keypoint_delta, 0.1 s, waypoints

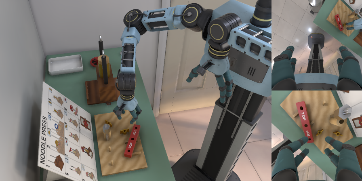R -31 938 772, -1 100 2, -91 -2 41, 42, tips 19 -29 131, 19 29 131, -19 29 131, -19 -30 131. L 246 611 633, 0 100 0, -70 0 71, 112, tips 19 66 131, 19 -66 131, -19 -66 131, -19 66 131. Base. Camera 1083, 1 71 71, 100 -1 0

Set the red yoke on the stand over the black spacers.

R512534475504501502491500495t500499500i500501500m500500500r500499500 L500500499501500501500500501 B500500500
